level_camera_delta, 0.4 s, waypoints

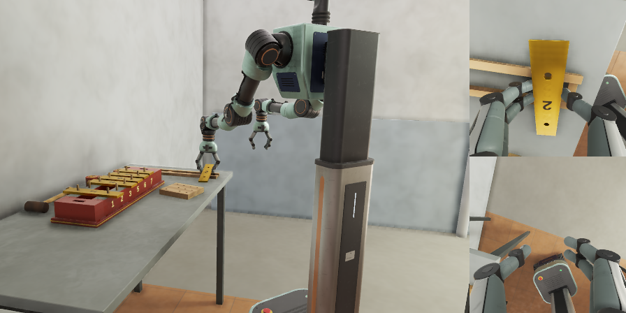R 149 342 1968, 0 99 14, 98 -3 18, 51, tips 0 -35 146, 12 33 146, -12 33 147. L -127 426 1748, -3 100 0, 99 3 -12, 38, tips 0 27 145, 12 -28 146, -12 -27 147. Base. Camera 1222, 0 20 98, 100 -2 0

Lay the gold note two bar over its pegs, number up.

R501500500500500500501t500500500i500500500m500500500 L505490510499507499485t500475490i500520494m500520494 B500500500
